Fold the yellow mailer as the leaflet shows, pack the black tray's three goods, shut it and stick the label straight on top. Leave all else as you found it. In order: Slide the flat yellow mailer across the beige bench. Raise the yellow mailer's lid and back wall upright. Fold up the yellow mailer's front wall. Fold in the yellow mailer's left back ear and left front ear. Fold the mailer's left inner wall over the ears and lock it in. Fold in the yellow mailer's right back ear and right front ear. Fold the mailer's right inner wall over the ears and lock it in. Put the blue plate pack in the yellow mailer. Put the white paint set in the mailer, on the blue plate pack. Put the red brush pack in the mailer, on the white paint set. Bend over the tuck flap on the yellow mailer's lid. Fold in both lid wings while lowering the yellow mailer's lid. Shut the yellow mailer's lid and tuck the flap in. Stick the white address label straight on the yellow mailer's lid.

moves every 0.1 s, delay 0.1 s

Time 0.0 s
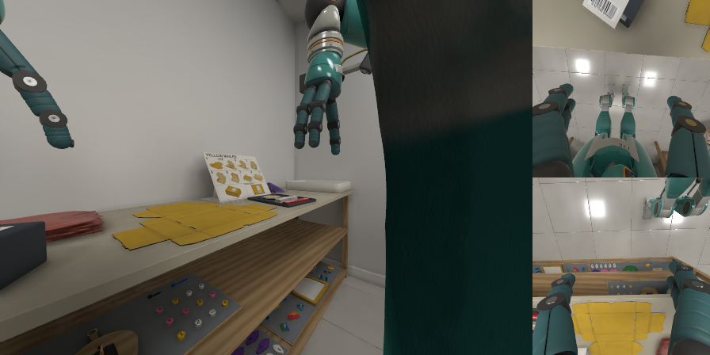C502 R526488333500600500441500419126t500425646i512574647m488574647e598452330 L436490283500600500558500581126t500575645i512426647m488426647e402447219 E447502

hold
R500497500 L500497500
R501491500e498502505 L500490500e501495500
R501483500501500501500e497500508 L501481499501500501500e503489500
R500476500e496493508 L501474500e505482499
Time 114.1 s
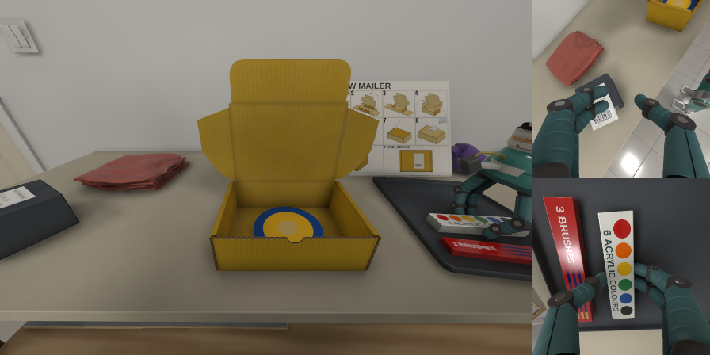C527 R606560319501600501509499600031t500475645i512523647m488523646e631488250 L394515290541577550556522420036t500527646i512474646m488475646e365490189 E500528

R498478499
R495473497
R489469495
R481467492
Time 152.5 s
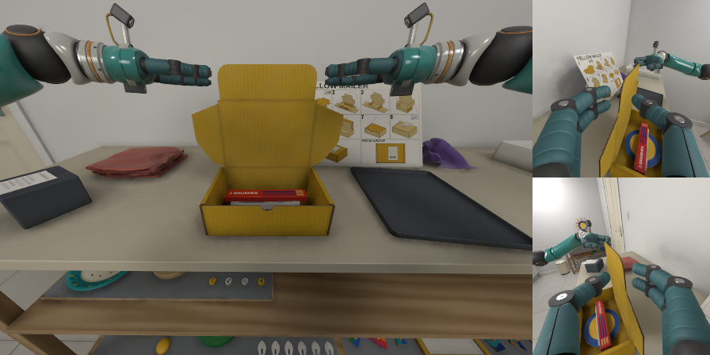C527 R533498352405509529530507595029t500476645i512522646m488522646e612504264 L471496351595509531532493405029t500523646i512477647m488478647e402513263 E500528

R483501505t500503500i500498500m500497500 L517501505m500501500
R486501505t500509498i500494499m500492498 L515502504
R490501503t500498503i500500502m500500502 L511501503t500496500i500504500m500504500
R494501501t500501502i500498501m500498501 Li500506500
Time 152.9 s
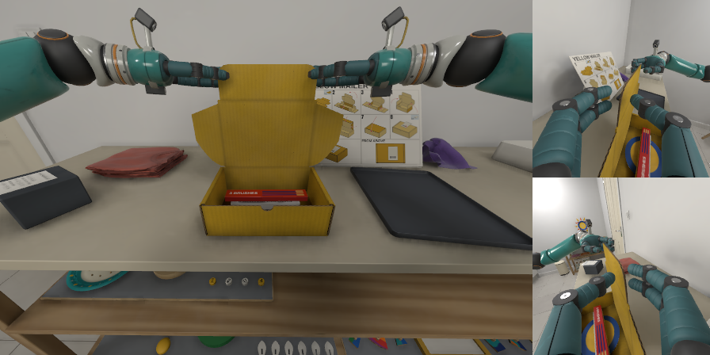C527 R526498354405509529530507595017t500483644i512517645m488517645e608505268 L478497354595509531532493405026t500522645i512479647m488479646e406513266 E500528

Rt500501502i500498501m500498501 L501500500t500495500m500505500
Rt500504500i500496500m500496500 L500500500t500495500i500506500m500505500
Rt500505500i500496500m500496500 Lt500496500i500506500m500505500
Rt500505500i500496500m500496500 Lt500495500i500506500m500505500
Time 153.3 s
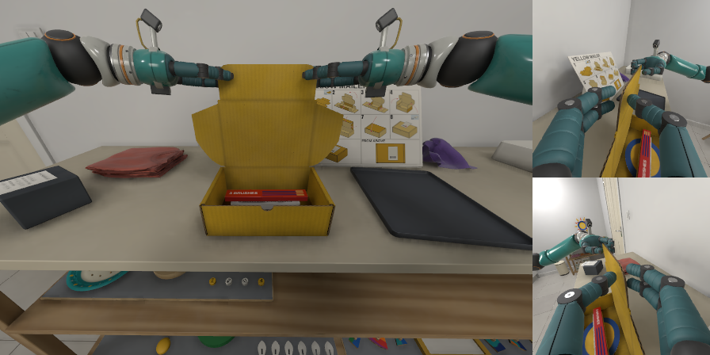C527 R524498354405509529530507595013t500485645i512515646m488515646e607505268 L480497354595508531532493405016t500517645i512484647m488483646e407513267 E500528

Rt500504500i500496500m500496500 Lt500495500i500506500m500505500
Rt500505500i500496500m500495500 Lt500495500i500506500m500505500
Rt500505500i500496500m500501500 Lt500501500i500506500m500505500
Rt500502500i500496500m500501500 Lm500505500
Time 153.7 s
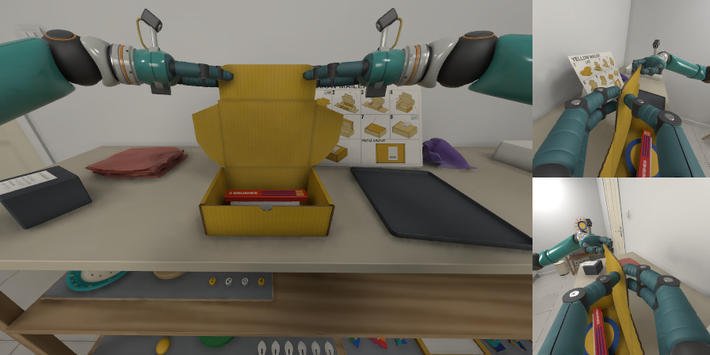C527 R524498354405509530530507595002t500491645i512510646m488511647e607505268 L480497354595509531532493405004t500511646i512492647m488490647e407513267 E500528

Ri500500499m500498499 Lt500499500i500502499m500503500
Rt500512494i500491496m500488496 Lt500486494i500510495m500508496
Rt500523486i500482491m500480491 Lt500475487i500518490m500516491
Rt500530479i500476487m500475487 Lt500469480i500524485m500523486
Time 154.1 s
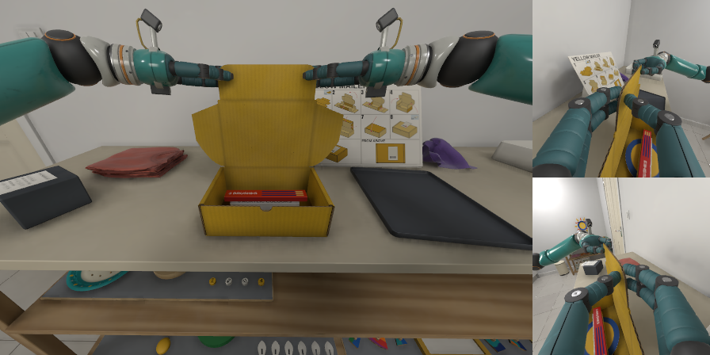C527 R524498354405509529530507595000t500492646i512509646m488510646e607505268 L480497354595509531532493405000t500511646i512495647m488493647e407513267 E500528

R500500500501500500500t500529480 L499500500501500501500
R501500496507500498500t500528481 L499501497507500502500t500472482i500524486
R501501492514499495500t500527482 L499501492514501504500
R501502487523499493500e507506490 L499502487522502507500
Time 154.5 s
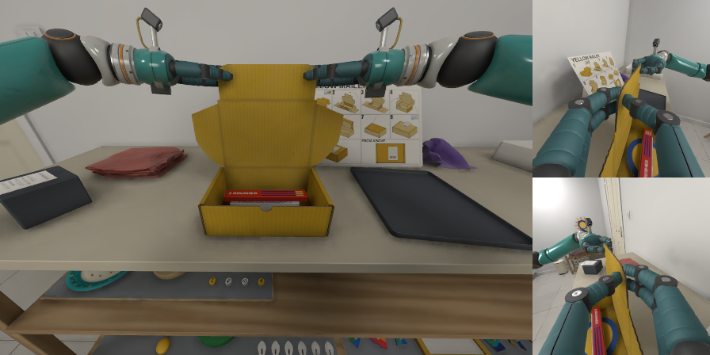C527 R524498353405509530530502595000t500494644i512508646m488509646e607506268 L480497353595508531532498405000t500508644i512495646m488494646e407514266 E500528

R501503483529498491500e508510487 L499503483529502510500
R502504482531498489500 L499505482532502511500
R501506483532498489500 L499507483532503511500e494511486
R502508485533498489500 L499509485532503511500e495510487
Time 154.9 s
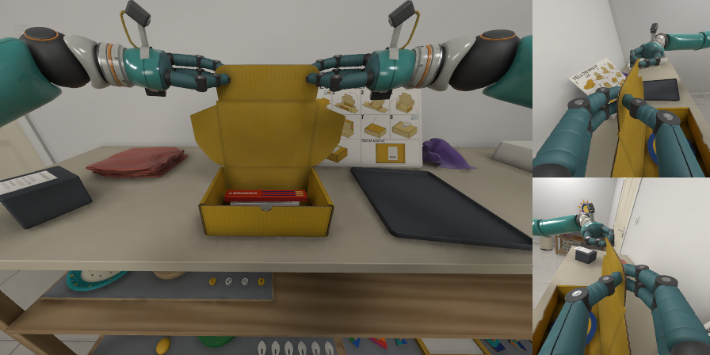C527 R524499346405508530524461589000t500494644i512508646m488507646e610510263 L480497346594508532526539412000t500508644i512494646m488495646e405519261 E500528

R502509487532498489500 L499510487532503511500i500526485m500520488
R502510489532498489500 L499512489533503512500
R502510491532498488500 L499513491533502512500
R502511493533498488500 L499513493532502511500
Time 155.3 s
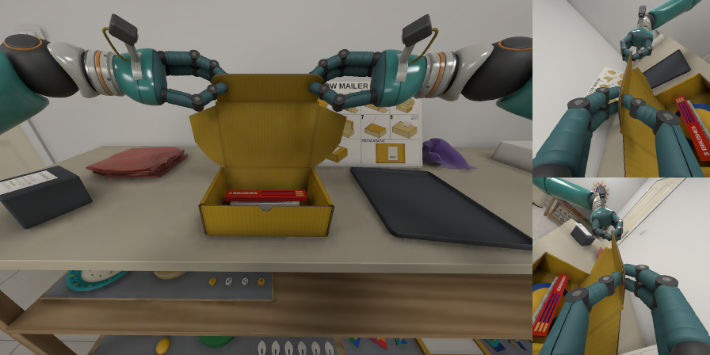C527 R524503340405508530512421560000t500494644i512508646m488507646e610517257 L480501340595508531513579440000t500508644i512494646m488495646e405524256 E500528

R502511495533498489500e496511492 L499513495532503512500
R502511497532498489500 L499514497532503512500
R502511499532498489500 L499514499532502511500
R502511501533498489500 L499514501532502511500
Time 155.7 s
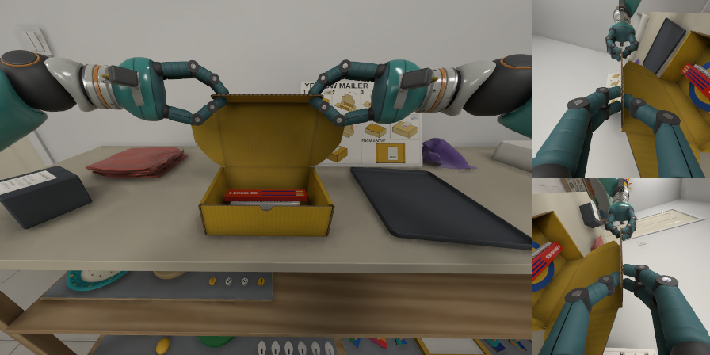C527 R524508337405508529496401516000t500494645i512508645m488507646e607522254 L480506337595508531497599484000t500508644i512494646m488495645e407528252 E500528

R502510502533498489500 L499514502532502512500
R501509503530499490500 L498513503531502511500
R501509504528499491500m500480488 L498511504528502509500
R502507504521499493500e496502500 L499509504521501507500
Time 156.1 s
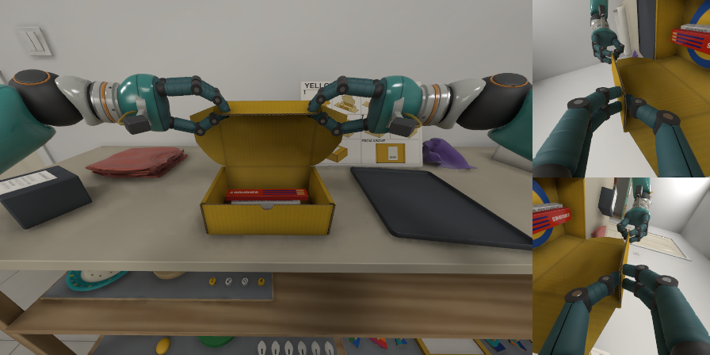C527 R524512338405508529483405473000t500493645i512507645m488506646e602527252 L480510337595508531483595526000t500509645i512494646m488496645e410531251 E500528

R502504503512500495500 L499505503513500505500t500471482m500518490
R501499501500501499500 L498501501500499501500
R501495499488502504500t500523487i500482492m500485493 L498497500488498497500t500477487i500520490m500513493
R501490499478502508500t500508496i500494498m500495498 L498492500477497494500t500492496i500507497m500505498
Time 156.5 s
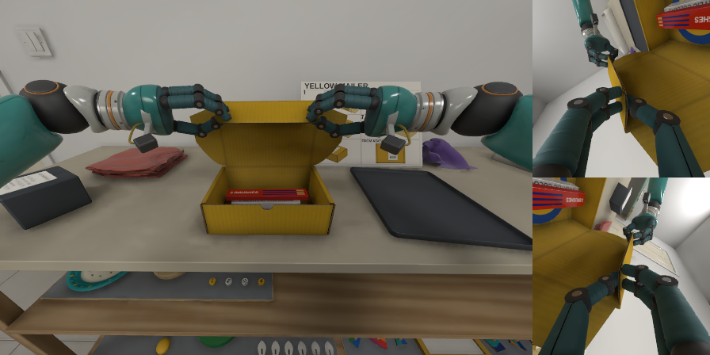C527 R524515339405509529477416452000t500493645i512507645m488506645e601528252 L480513338595508531477585548000t500509645i512495646m488496645e412532251 E500528

R501488500470502510500t500499500i500501500m500501500 L498490500470496491500t500501500i500499500m500499500
R501487501468503510500t500498500i500502500m500502500 L499489501469496490500t500502500i500498500m500498500
R501488502469503510500t500498499i500504500m500503499 L499489502469497490500t500503500i500497500m500497500
R500489503472502509500t500497499i500505500m500504500 L500490504471497491500t500504499i500497499m500497499e492491507
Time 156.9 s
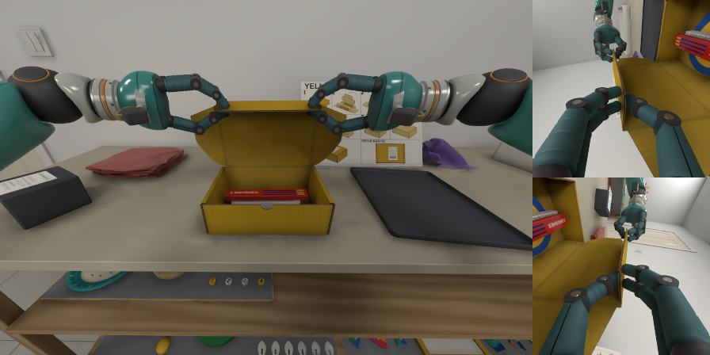C527 R524510339405509530488401490001t500490646i512509646m488508646e604525253 L480509338594508532488599510002t500511645i512492647m488493646e409530252 E500528

R500490504474502509500t500487500i500513501m500512501 L499491505474497492500t500512500i500486499m500486500e492491506
R503491503478502508500t500486500m500513501 L496491503478498493500i500483499m500483500e493492505
R508492501482501506500t500496501i500503501m500505501 L491492501482499494500t500503501i500492500m500491501
R517494498485501505500t500493500i500507500m500508500 L483493498485499495500t500506500i500492500m500491501
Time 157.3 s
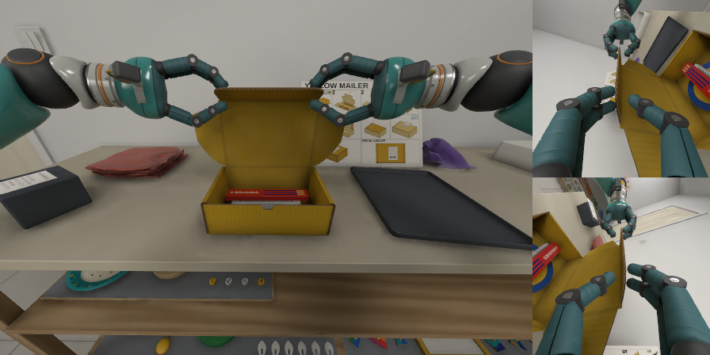C527 R525506340405509530499403526016t500483645i512516646m488515646e607520256 L479505340594509532500597474017t500518645i512484646m488486645e406526254 E500528

R525494495488501503500m500506500e517490491 L475493496488498496500t500505500i500497501
R530497493488502502500i500506500m500506500e521488488 L470496494488498497500
R532499495486503501500 L468499495486497499500m500498500
R528503499482504500500 L471503499482496500500
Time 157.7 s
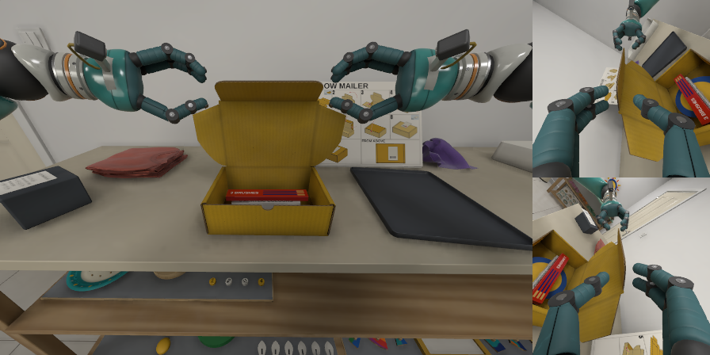C527 R535503338405510531506413549033t500474646i512525646m488524647e614516252 L469502338594510532508587452035t500526645i512474647m488475646e400524252 E500528

R522505503477505500500m500501500 L476505503477494501500
R516508508472506500500 L483508508472493501500
R513509511468507499500 L487509511468492501500
R511510513467508498500 L488510512467492501500
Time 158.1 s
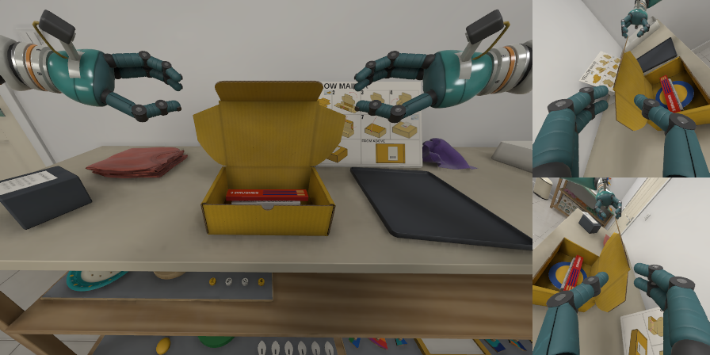C527 R545505339407519533510430571035t500473645i512526647m488526647e621509251 L459504339592520535512570429036t500527645i512474647m488474646e392517250 E500528

R510510513467508498500 L489510512467492501500
R510510512468508499500 L489510512468492502500
R510508511471507499500e497478516 L490508511471492502500
R507506508478505499500 L493506508478494501500
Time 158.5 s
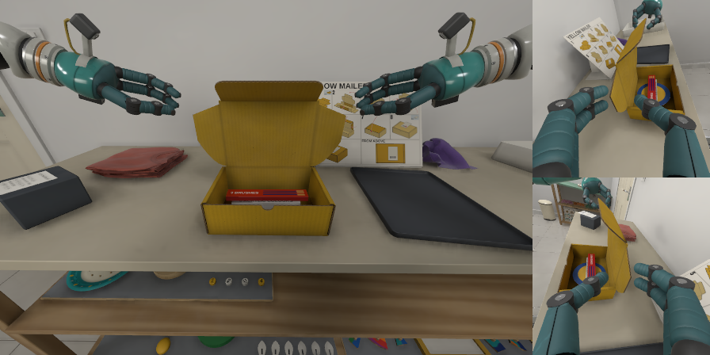C527 R551510345413540528521477595035t500473645i512526647m488526647e622498257 L453509344587540530522522405036t500527645i512474647m488474646e390507257 E500528

R504504505486504499500 L496504505486496500500
R502503502493502500500 L498502502
L500500500499500501500
L500500500
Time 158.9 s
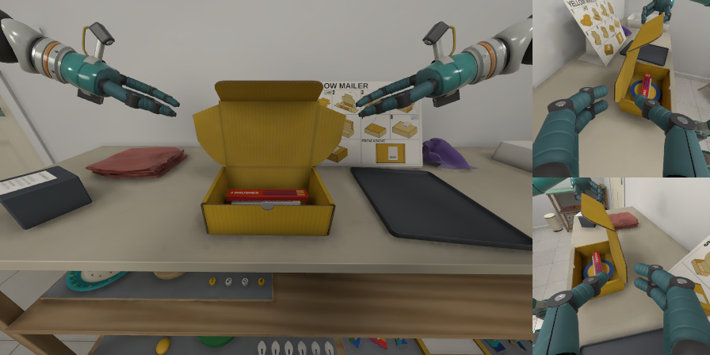C527 R553513347415547523527500596035t500473645i512526647m488526647e621493262 L451511347585546525529500404036t500527645i512474647m488474646e390503261 E500528

L500500501500500500500
hold
R499500501t500504500i500496500m500496500 L501500500t500496500i500505500m500504500
R495503502t500504499i500497499m500497499 L506502502t500495500
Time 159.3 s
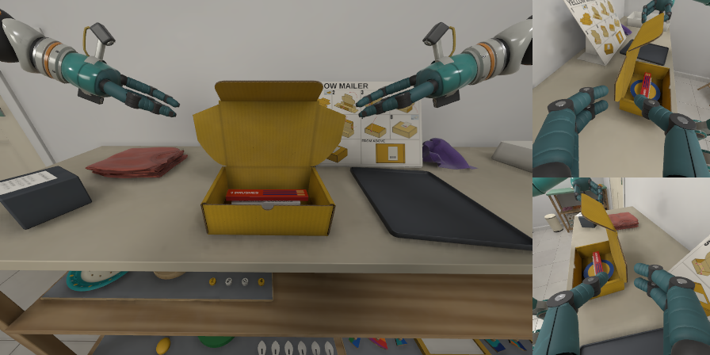C527 R553513347415547523527500596035t500473645i512526647m488526647e621493262 L451512347585547525528500404036t500527645i512474647m488474646e391502261 E500528

R490506504500501499500t500514495i500489497m500489497 L512506505t500496500m500505500
R486508505500502499500t500503499i500498499m500498499 L517509508t500493498i500506498m500505499
R484509506500502500500t500512497i500491498m500491498 L519509509t500499500i500501500m500502500
R484510507500502500500t500495503i500503502m500503502 L520510508500501501500
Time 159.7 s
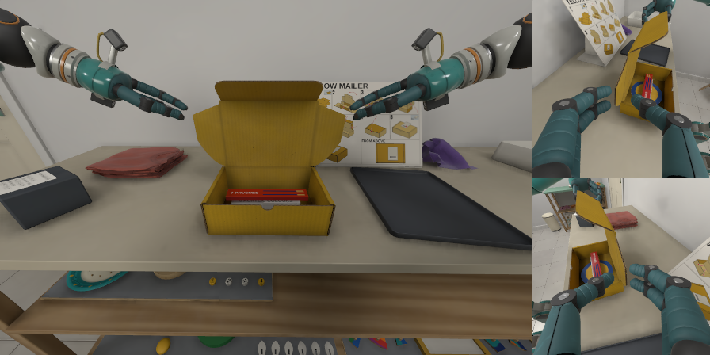C527 R549515349415547525528500596019t500483643i512519645m488519645e619494263 L455514349585547525528500404026t500522645i512479647m488479646e393504263 E500528

R484509507500502500500t500504500i500496500m500496500 L519509508e511500509
R487507505500502500500t500493503i500504502m500504502 L515508507e509499507
R491506503t500495501 L511506505e507501505
R495503502500501500500 Lt500501500
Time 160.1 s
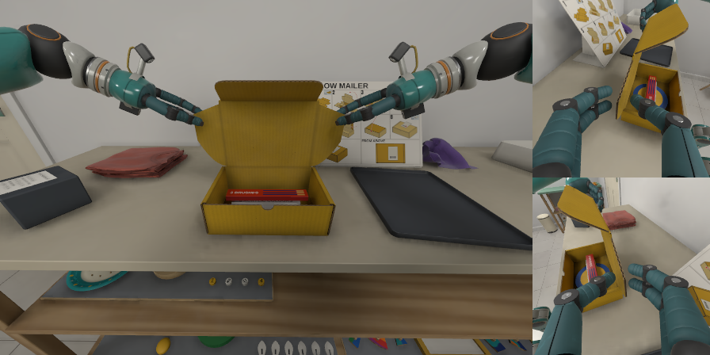C527 R542519352416547527530500595017t500483644i512517646m488518646e616497265 L463518353585548524527500404025t500521645i512479647m488479646e399504267 E500528

L501502501
hold
Rt500504500i500496500m500496500 L500500500t500496500i500505500m500504500
Ri500495500m500495500
